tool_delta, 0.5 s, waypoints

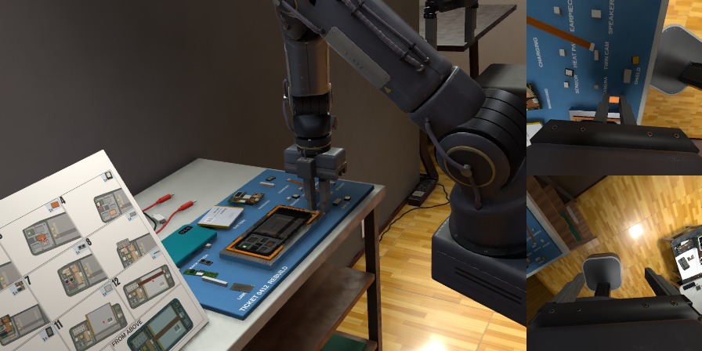R 375 292 1320, 0 100 0, 82 0 57, 110. L 54 535 1077, 0 100 0, 84 0 -55, 17. Base. Camera 557, -4 39 92, 99 10 0

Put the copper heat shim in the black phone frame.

R500500500500500500500 L500500496501500500496 B500500500
